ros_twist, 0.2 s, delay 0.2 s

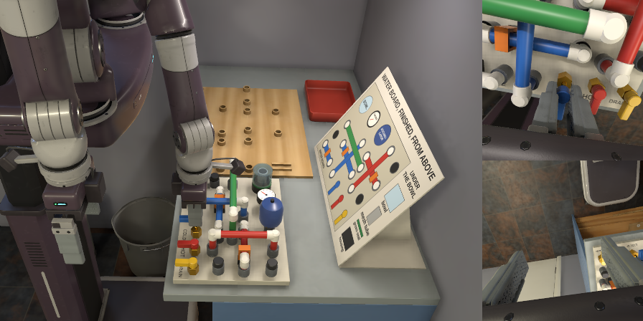R 93 -382 247, 0 0 -100, 0 100 0, 94. L 257 -179 75, -1 3 -100, 1 -100 -3, 17. Base. Camera 322 -905 828, 3 77 -63, 100 -1 4

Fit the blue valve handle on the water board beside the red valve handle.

right_twist: {linear: {x: 0.000, y: 0.000, z: 0.000}, angular: {x: 0.00, y: 0.00, z: 0.00}}
right_gripper: {position: 0.094}
left_twist: {linear: {x: -0.004, y: 0.000, z: 0.002}, angular: {x: 0.00, y: 0.00, z: 0.00}}
left_gripper: {position: 0.000}
cmd_vel: {linear: {x: 0.000, y: 0.000}, angular: {z: 0.00}}
